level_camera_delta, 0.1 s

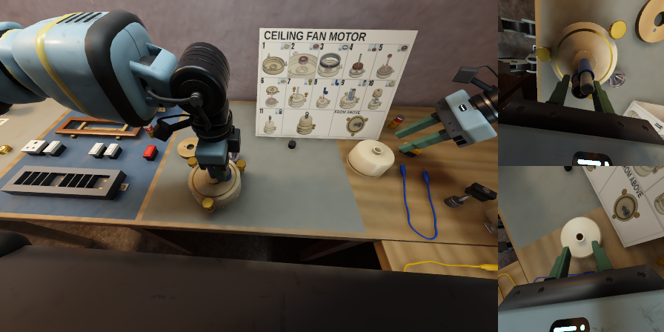R 395 312 293, -48 86 15, 30 0 95, 40. L -62 327 220, 0 100 0, 5 0 100, 42. Base. Camera 1244, 0 82 57, 100 0 0

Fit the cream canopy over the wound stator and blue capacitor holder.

R489506503500500500500 L500488500500500500500 B500500500
